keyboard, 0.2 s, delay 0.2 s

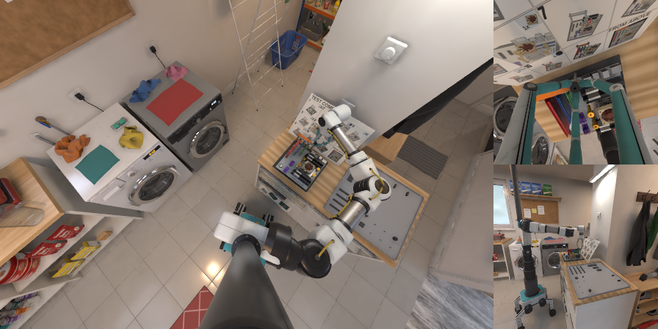R 441 943 509, 0 100 0, -4 0 -100, 16, tips 0 -15 199, 11 6 199, -13 7 200. Base. Camera 1063, 0 93 36, 100 1 0

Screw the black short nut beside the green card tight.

> e24 x15 index -2 1 -1 middle 0 -1 0
